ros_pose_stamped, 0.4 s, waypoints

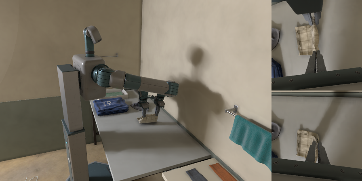R 608 -118 107, 0 20 -98, -24 -95 -19, 10. L 490 -86 107, 18 16 -97, -20 -96 -19, 4. Base. Camera -331 -1260 900, 49 79 -36, 85 -52 2
right_pose: {position: {x: 0.6076, y: -0.1180, z: 0.1074}, orientation: {x: -0.988, y: 0.119, z: 0.013, w: 0.099}}
right_gripper: {position: 0.0100}
left_pose: {position: {x: 0.4896, y: -0.0861, z: 0.1071}, orientation: {x: -0.987, y: 0.109, z: -0.081, w: 0.089}}
left_gripper: {position: 0.0040}
base: {forward: 0.0000, left: 0.0000, turn_left: 0.000}

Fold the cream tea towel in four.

right_pose: {position: {x: 0.6170, y: -0.0779, z: 0.1802}, orientation: {x: -0.986, y: 0.118, z: 0.009, w: 0.118}}
right_gripper: {position: 0.0061}
left_pose: {position: {x: 0.4997, y: -0.0466, z: 0.1793}, orientation: {x: -0.985, y: 0.109, z: -0.082, w: 0.104}}
left_gripper: {position: 0.0052}
base: {forward: 0.0000, left: 0.0001, turn_left: 0.000}
